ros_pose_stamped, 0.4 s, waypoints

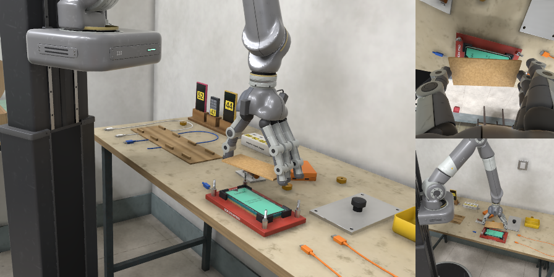R 469 81 122, 1 0 -100, 96 -29 1, 145, tips 0 -85 176, 30 96 176, 0 83 179, -30 94 176. Base. Camera 779 -798 458, -43 86 -30, 89 46 5
pose: {position: {x: 0.4694, y: 0.0807, z: 0.1224}, orientation: {x: 0.803, y: 0.596, z: 0.003, w: 0.003}}
gripper: {position: 0.1452}
thumb: {thumb_x: 0.0000, thumb_y: -0.0853, thumb_z: 0.1762}
index: {index_x: 0.0303, index_y: 0.0959, index_z: 0.1762}
middle: {middle_x: 0.0000, middle_y: 0.0832, middle_z: 0.1789}
ring: {ring_x: -0.0303, ring_y: 0.0943, ring_z: 0.1765}
base: {forward: 0.0000, left: 0.0000, turn_left: 0.000}

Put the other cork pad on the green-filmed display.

pose: {position: {x: 0.4715, y: 0.0790, z: 0.1189}, orientation: {x: 0.823, y: 0.568, z: 0.003, w: 0.003}}
gripper: {position: 0.1301}
thumb: {thumb_x: 0.0000, thumb_y: -0.0770, thumb_z: 0.1792}
index: {index_x: 0.0303, index_y: 0.0964, index_z: 0.1760}
middle: {middle_x: 0.0000, middle_y: 0.0708, middle_z: 0.1823}
ring: {ring_x: -0.0303, ring_y: 0.0944, ring_z: 0.1764}
base: {forward: 0.0001, left: 0.0000, turn_left: 0.000}
